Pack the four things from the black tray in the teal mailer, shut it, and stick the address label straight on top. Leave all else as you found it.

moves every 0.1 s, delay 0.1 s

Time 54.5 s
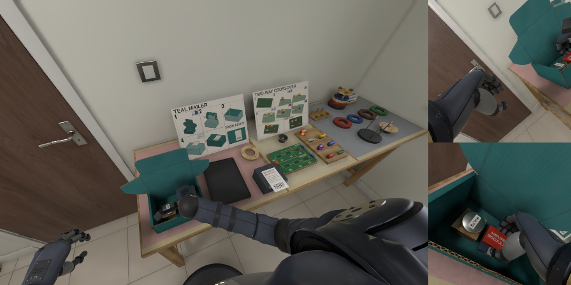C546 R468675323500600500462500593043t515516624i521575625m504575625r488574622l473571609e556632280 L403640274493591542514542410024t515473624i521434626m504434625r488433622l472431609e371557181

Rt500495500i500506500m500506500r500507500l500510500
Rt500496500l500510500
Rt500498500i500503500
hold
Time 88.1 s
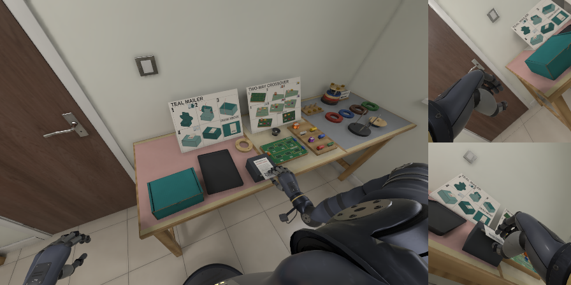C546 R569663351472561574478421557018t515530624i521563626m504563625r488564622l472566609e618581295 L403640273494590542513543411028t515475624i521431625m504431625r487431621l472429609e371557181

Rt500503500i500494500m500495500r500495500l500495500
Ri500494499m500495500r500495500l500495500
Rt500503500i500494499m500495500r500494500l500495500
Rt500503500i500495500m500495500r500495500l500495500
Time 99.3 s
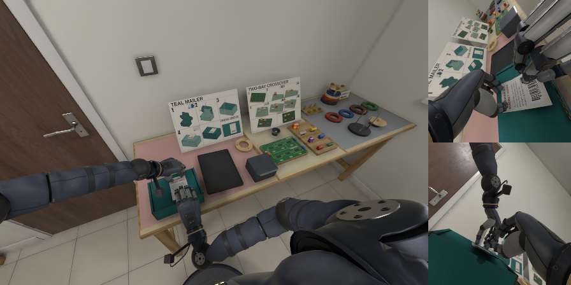C546 R467648320464537586486407534017t514530624i521563625m505563625r487563622l472565609e560626294 L457658345493598516422505438029t515475624i521431625m504430625r487430621l472429609e395569274

hold
R500500500
Lt497502501
hold
R501499498 L498504499499500499500
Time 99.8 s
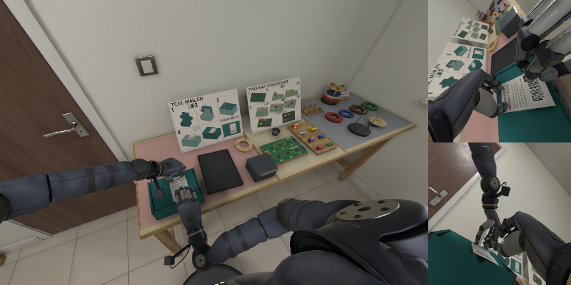C546 R468648319464537586486407534017t515531625i521563625m505563625r487563622l472565609e561626294 L457657345493598516422505438030t515475624i521431625m504430625r487430621l472429609e395569274

R506496487 L498504494496501498500
R515493480 L498504490494501497500
R528492484e523496499 L499503486493501496500t501505501e493506493
R539493493e533490505 L502503482494501496500
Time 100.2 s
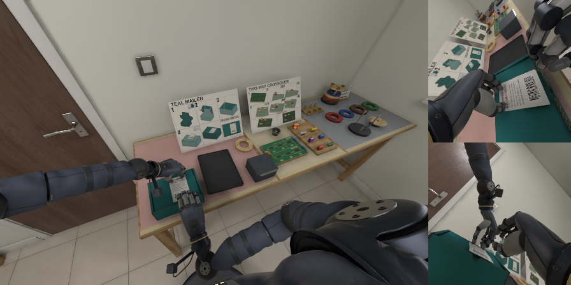C546 R474645313464537586486407535017t515531625i521563625m505563625r487563622l472565609e567625292 L458658341497600509421504439028t510474624i521431625m504430625r487430621l472429609e394568273

R545494501499500499500e540485507 L505503480t504505501
R548494507497499498500e545479508 L507504478498500499500t505504501
R549495512493497496500e550470511 L509504477t506503500
R547495514489496494500e551462512 L509504477
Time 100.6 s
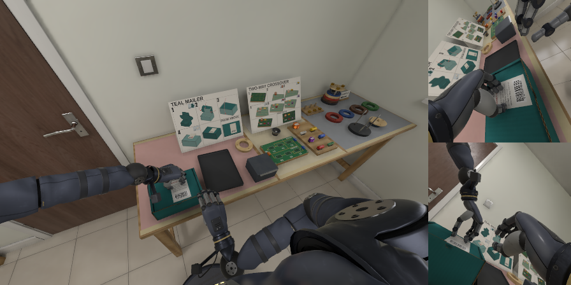C546 R494643315464543582481410539017t515531625i521563625m505563625r487563622l472565609e586616296 L460658333499600506421503439032t512477625i521431625m504430625r487430621l472429609e392568271

R541495515487495493500e547458512 L509504476t506502500
R536496515486494492500 L509504479t504501500
R533496515486494491500 L512503487t504500501
R532496514486494491500 L512503497
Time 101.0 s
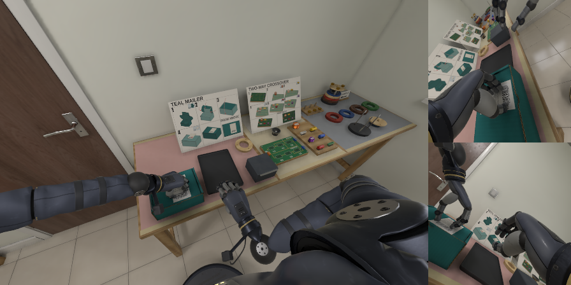C546 R511642321464563569467423554017t515531625i521563625m505563625r487563622l472565609e605596300 L465658326499600506421503439033t515478624i521431625m504430625r487430621l472429609e390572268

R532496515486494492500 L505502510t503499501
R533497515485495492500 L496502520t503496500
R533497515485495492500 L490502526t500493499e512485515
R532497516485494491500 L488502528t498494499
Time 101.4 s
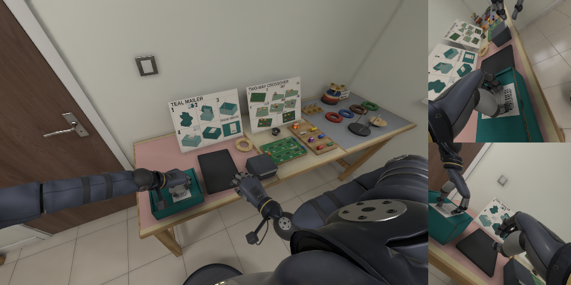C546 R525641327468580550454441566017t515531625i521563625m505563625r487563622l472565609e618574299 L465658332499600505421503439033t520478625i521431625m504430625r487430621l472429609e393568272

R531497516486494491500 L487502528t496495499
R527497513487495493500 L487501527t495497499
R516497507492497496500 L487501526t494498500
L489501523t495500500
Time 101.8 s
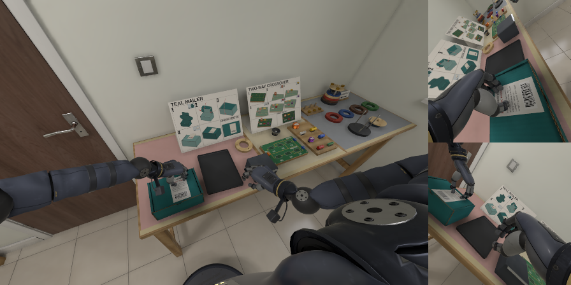C546 R536640331474591533444458571017t515531625i521563625m505563625r487563622l472565609e625557292 L460658343499600505421503439028t517473624i521431625m504430625r487430621l472429609e397570274

L494502513t495501500
L497502505
Lt495502500
hold
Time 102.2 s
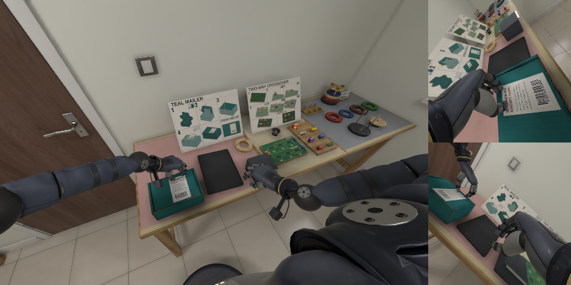C546 R536640331474591533444458571017t515531625i521563625m505563625r487563622l472565609e625557292 L458658346499600505421503439028t515474624i521431625m504430625r487430621l472429609e398572275

L498498500t497509500i500494500m500494500r500494500l501493500
L498486500t498520500i500485500m500485500r501487500l501486500e496486501
L497473497500499500500t500519500r501487500l501488500
R500500500 L490468488500495500500t502510500m500491500r500491500
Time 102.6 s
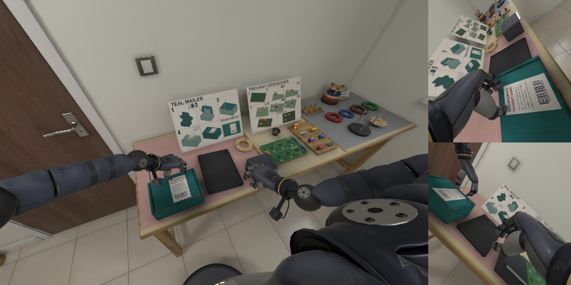C546 R536640331474591533444458571017t515531625i521563625m505563625r487563622l472565609e625557291 L458654346499600506421503439050t512486624i521421625m504421625r487422622l473419609e397570274

L481471477500490500500t503502500r500496500l500496500
L471481466499486499500
L466489459498484499500t501499500
L463492455498482499500
